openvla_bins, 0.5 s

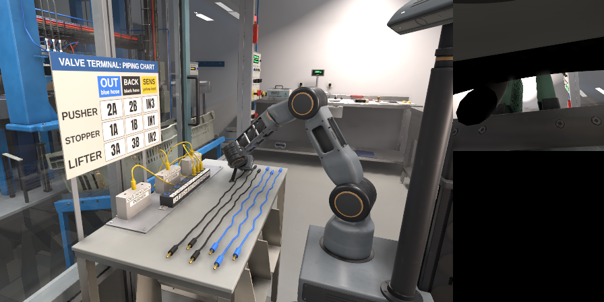R 82 67 1238, 28 29 91, -94 -10 32, 19. Base. Camera 408, 1 -97 -26

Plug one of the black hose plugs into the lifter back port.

130 130 134 128 128 128 0 128 128 128
